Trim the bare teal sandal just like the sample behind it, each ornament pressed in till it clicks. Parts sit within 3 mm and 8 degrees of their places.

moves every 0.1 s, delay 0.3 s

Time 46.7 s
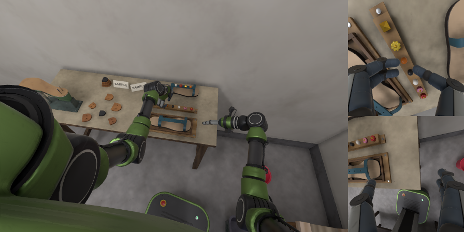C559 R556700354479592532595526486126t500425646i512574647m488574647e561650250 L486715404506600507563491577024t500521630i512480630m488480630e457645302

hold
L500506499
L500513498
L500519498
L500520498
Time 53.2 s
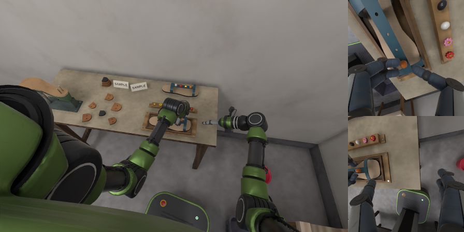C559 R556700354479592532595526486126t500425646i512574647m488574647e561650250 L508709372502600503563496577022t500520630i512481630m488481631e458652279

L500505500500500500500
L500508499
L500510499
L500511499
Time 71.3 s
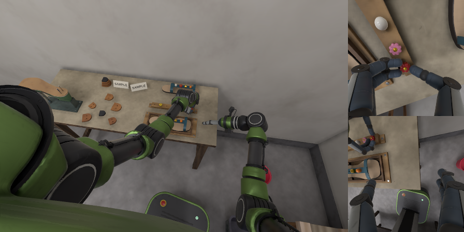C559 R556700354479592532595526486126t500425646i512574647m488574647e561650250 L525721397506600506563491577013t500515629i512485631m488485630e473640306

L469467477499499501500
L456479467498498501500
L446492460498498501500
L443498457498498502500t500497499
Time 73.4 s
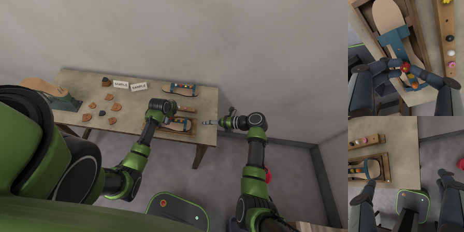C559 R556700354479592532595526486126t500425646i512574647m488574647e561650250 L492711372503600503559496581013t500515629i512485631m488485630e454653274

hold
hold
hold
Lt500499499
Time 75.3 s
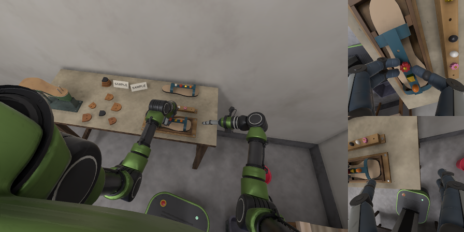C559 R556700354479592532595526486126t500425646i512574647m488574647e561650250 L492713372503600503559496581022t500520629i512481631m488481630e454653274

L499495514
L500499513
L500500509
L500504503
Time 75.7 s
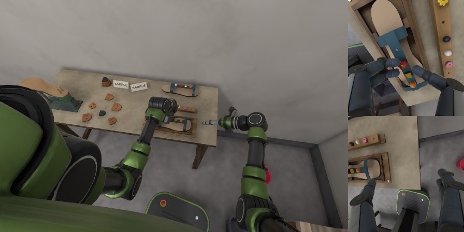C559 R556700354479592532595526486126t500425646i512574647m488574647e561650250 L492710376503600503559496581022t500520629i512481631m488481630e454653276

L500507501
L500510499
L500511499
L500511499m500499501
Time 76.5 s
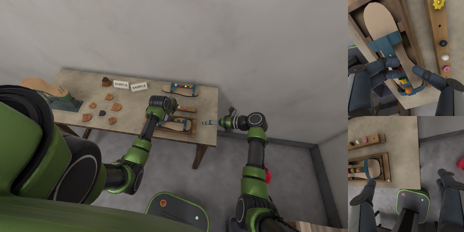C559 R556700354479592532595526486126t500425646i512574647m488574647e561650251 L492713378503600503559496581022t500520629i512481631m488482626e455652280

Lm500497508
Lm500497509
Lm500497509
L500504499m500497510
L501495500m500496510
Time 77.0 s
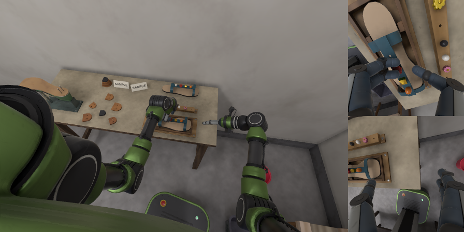C559 R556700355479592532595526486126t500425646i512574647m488574647e561650252 L492713379503600502559497581022t500520629i512481631m488481627e455652281

L506489508
L513487521502501500500
L521491534
L526499544503502499500m500501498
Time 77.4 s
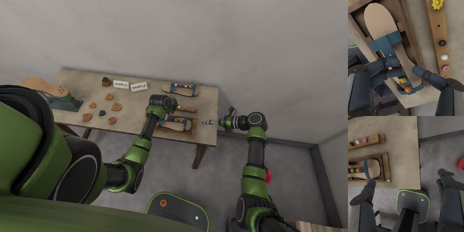C559 R556700354479592532595526486126t500425646i512574647m488574647e561650251 L492711379502600502559497581023t500520629i512481631m488479634e456652281

L527510544502502498500m500503495
L524520539503503498500m500503494
L519523530503503498500
L513521521
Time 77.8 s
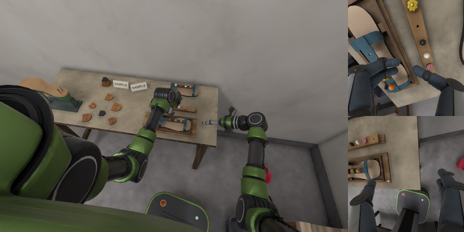C559 R556700354479592532595526486126t500425646i512574647m488574647e561650250 L500710391503600504560495580023t500520629i512481631m488479634e460648292

L508514513502502499500
L504507506
L502503502
L500500500501500499500
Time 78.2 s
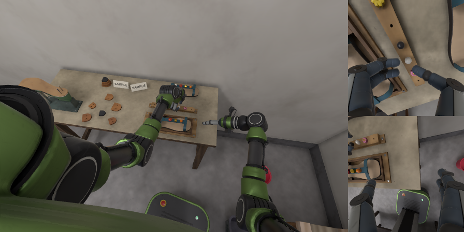C559 R556700354479592532595526486126t500425646i512574647m488574647e561650250 L505717399505600506563493578023t500520629i512481631m488481631e464644302

hold
hold
L500504499
L500508499
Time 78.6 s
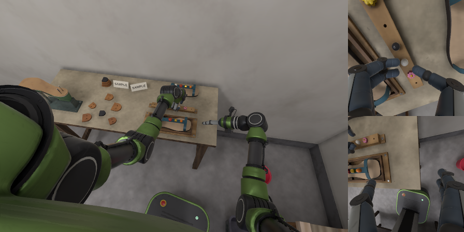C559 R556700354479592532595526486126t500425646i512574647m488574647e561650250 L505718400505600507563491577023t500520629i512481631m488481631e464643303

L500511499
L500512499
L500510499
L500507499
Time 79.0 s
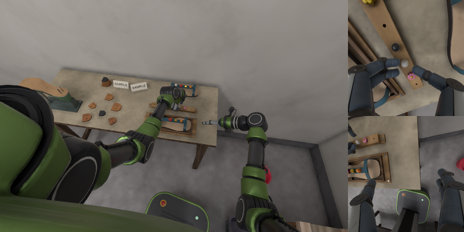C559 R556700354479592532595526486126t500425646i512574647m488574647e561650250 L505720400506600507563491577023t500520629i512481631m488481631e464643304

hold
hold
hold
Lt500495500i500505500m500505500
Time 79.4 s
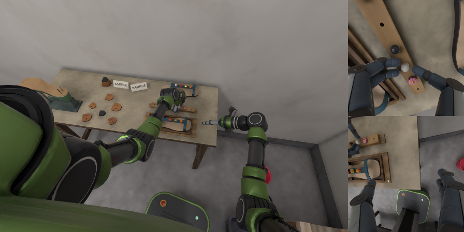C559 R556700354479592532595526486126t500425646i512574647m488574647e561650250 L505723400506600507563491577022t500520629i512481630m488481631e465643305

hold
Lt500495500m500505500
Lt500495500i500504500m500505500
L500500499t500495500i500504500m500505500
Lt500495500i500504500m500505500
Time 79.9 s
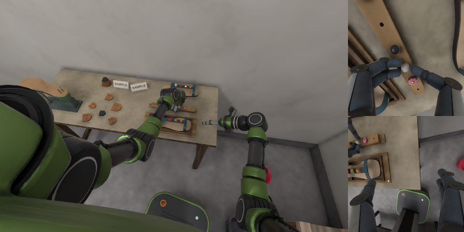C559 R556700354479592532595526486126t500425646i512574647m488574647e561650250 L506723400506600507563491577012t500515629i512485630m488485630e465643305

Lt500501500i500502500m500502500
Lt500498498i500501499m500501499
Lt500497497i500502498m500502498
Lt500496498i500501499m500501499
Li500502499
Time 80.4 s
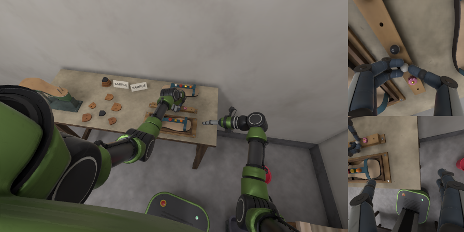C559 R556700354479592532595526486126t500425646i512574647m488574647e561650250 L506723400506600507563491577008t500513630i512488630m488489631e465643305

hold
Lm500502499
hold
hold
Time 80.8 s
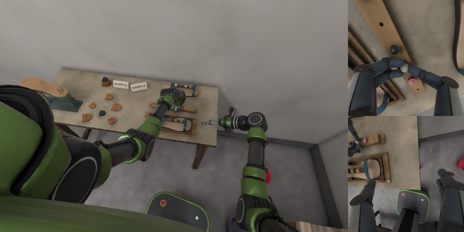C559 R556700354479592532595526486126t500425646i512574647m488574647e561650250 L506723400506600507563491577007t500512629i512487630m488489630e465643305

L500496499
L500493499
L500486499
L499480498
L496470495
L491464489499500501500
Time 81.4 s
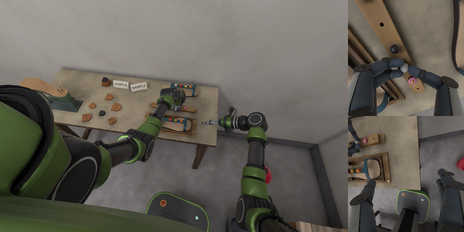C559 R556700354479592532595526486126t500425646i512574647m488574647e561650250 L506722400506600507563491577007t500512629i512487630m488489630e464643304

L482467477
L472477464498500502500
L464488455
L461495452498500502500
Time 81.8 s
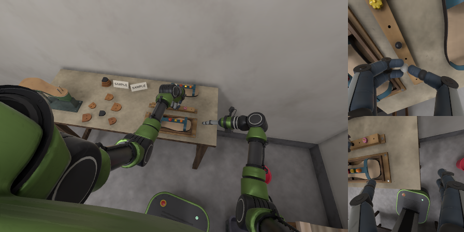C559 R556700354479592532595526486126t500425646i512574647m488574647e561650250 L503712398505600507563492577007t500512629i512487630m488489630e462646298

L463499454
L467501459498500501500
L474501467498500501500
L481501476498500501500
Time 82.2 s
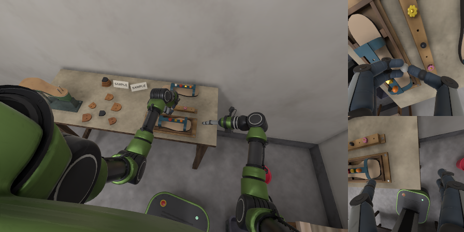C559 R556700354479592532595526486126t500425646i512574647m488574647e561650250 L490709382504600505563494577007t500512629i512487630m488489630e456651283

L489500485
L495500493499500501500
hold
hold
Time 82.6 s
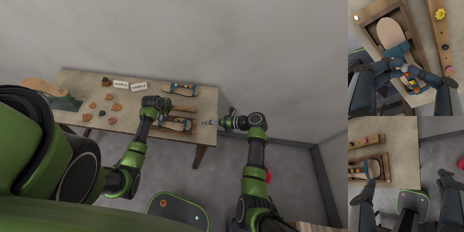C559 R556700354479592532595526486126t500425646i512574647m488574647e561650250 L484709374503600503563496578007t500512629i512487630m488489630e453653274

hold
L500502499
L500505499
L500507499
L500507500
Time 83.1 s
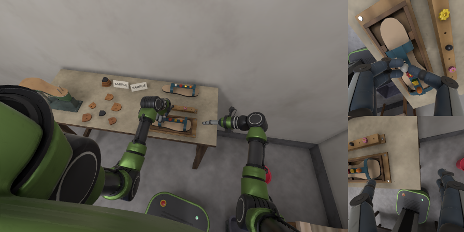C559 R556700354479592532595526486126t500425646i512574647m488574647e561650250 L484709374502600503563496578007t500512629i512487630m488489630e453653274

L500506500
L500506499
L500505499
L500504499
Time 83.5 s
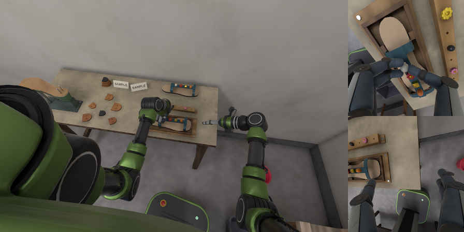C559 R556700354479592532595526486126t500425646i512574647m488574647e561650250 L484712374502600503563496578007t500512629i512487630m488489630e453653274

L500503499
hold
hold
hold
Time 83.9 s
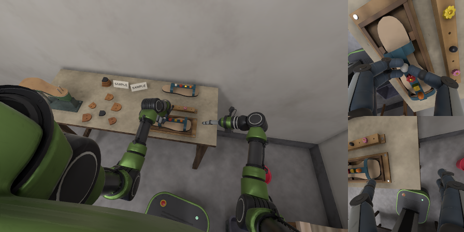C559 R556700354479592532595526486126t500425646i512574647m488574647e561650250 L484714374502600503563496578007t500512629i512487630m488489630e453653274

hold
hold
hold
hold
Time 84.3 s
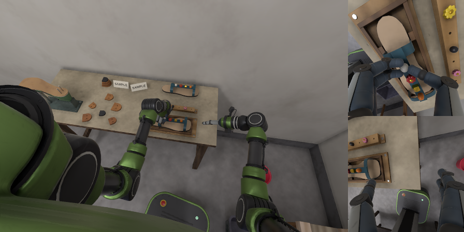C559 R556700354479592532595526486126t500425646i512574647m488574647e561650250 L484714374502600503563496578007t500512629i512487630m488489630e453653274

Lt500499500m500501500
L500499499t500500501i500501500m500501500
Lt500502500i500498500m500498500
L500497499t500503500i500497500m500497500
L500495499t500504500i500495500m500496500
L500491499t500506500i500494500m500494500
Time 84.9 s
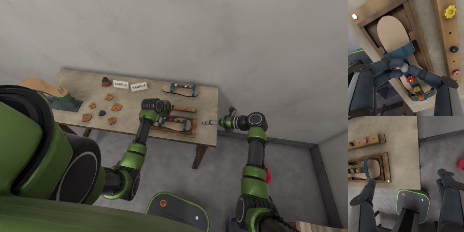C559 R556700354479592532595526486126t500425646i512574647m488574647e561650250 L484714374502600503563496578008t500513629i512487630m488488630e453653274

L500489501t500505500i500496500
L500488503t500504500
L500491509
L500494514
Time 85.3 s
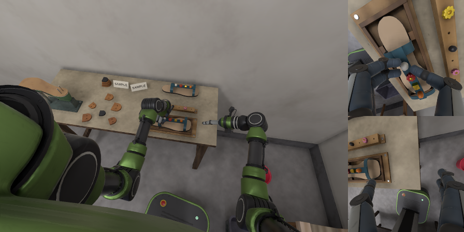C559 R556700354479592532595526486126t500425646i512574647m488574647e561650250 L484712374502600503563496578019t500519629i512481630m488482630e453653274

L500498513
L500500509
L500503503
L500505500
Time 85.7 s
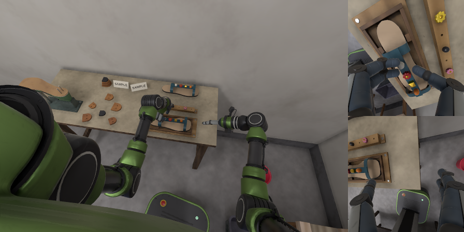C559 R556700354479592532595526486126t500425646i512574647m488574647e561650250 L484709378502600503563496578022t500521629i512481630m488481630e453653278

L500507499
L500510499m500499501
L500512499
L500512499
